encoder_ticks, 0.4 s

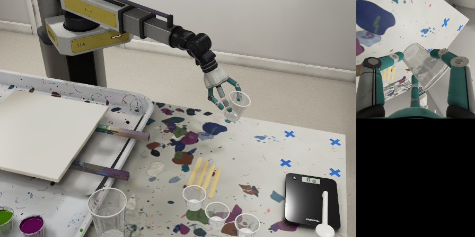R joints -22 82 112 5 -56 -10, 758 306 151, 49 27 -83, 71 42 56, 67, tips 0 -37 146, 39 20 146, -39 21 146. Torso joints 655. Camera 1823 -508 1105, -69 39 -61, 49 87 1
1796,82,112,2102,1409,1937,67,0,-37,146,39,20,146,-39,21,146,655

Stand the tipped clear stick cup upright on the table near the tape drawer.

1754,71,101,2095,1494,1987,53,0,-37,146,33,19,145,-33,19,145,655
